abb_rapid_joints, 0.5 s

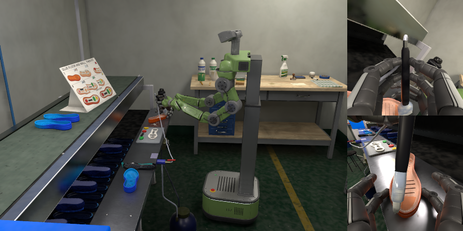R joints 12 -2 48 48 99 -98 38, 611 -77 31, 36 87 -35, 92 -39 0, 111, tips 18 -65 146, 18 62 147, -18 40 146, -18 -40 147. L joints -15 -25 61 72 56 -35 82, 632 -44 169, 80 -59 -5, -51 -73 46, 9, tips 19 13 145, 18 -13 145, -18 -13 145, -18 15 146. Torso joints 582. Base. Camera -48 2258 869, 22 -92 -33, -97 -23 -1
T_ROB_R: MoveAbsJ [12.4,-1.7,48.4,47.9,98.9,-98.3,37.9], vmax, fine, tool0;
T_ROB_R: g_MoveTo 110.8;
T_ROB_R: Set_thumb [18.4,-64.6,146.3];
T_ROB_R: Set_index [18.4,62.2,146.7];
T_ROB_R: Set_middle [-18.4,40.4,146.4];
T_ROB_R: Set_ring [-18.4,-40.1,146.7];
T_ROB_L: MoveAbsJ [-14.9,-24.5,61.1,71.7,56.2,-34.7,82.1], vmax, fine, tool0;
T_ROB_L: g_MoveTo 9.2;
T_ROB_L: Set_thumb [18.6,12.6,145.5];
T_ROB_L: Set_index [18.4,-12.5,145.2];
T_ROB_L: Set_middle [-18.4,-12.6,145.5];
T_ROB_L: Set_ring [-18.4,14.7,145.8];
Set_torso [581.7];
Set_base [0.0,0.0,0.0];

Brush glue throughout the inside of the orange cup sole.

T_ROB_R: g_MoveTo 110.4;
T_ROB_R: Set_thumb [18.4,-64.2,146.4];
T_ROB_R: Set_index [18.4,61.5,146.6];
T_ROB_R: Set_middle [-18.4,32.9,145.7];
T_ROB_R: Set_ring [-18.4,-32.1,145.9];
T_ROB_L: MoveAbsJ [-11.3,-23.2,61.9,72.5,57.7,-40.3,79.3], vmax, fine, tool0;
T_ROB_L: g_MoveTo 0.0;
T_ROB_L: Set_thumb [18.4,-10.0,133.3];
T_ROB_L: Set_index [18.4,21.4,125.1];
T_ROB_L: Set_middle [-18.4,18.8,126.9];
T_ROB_L: Set_ring [-18.4,-18.7,126.8];
Set_base [0.0,0.1,0.0];
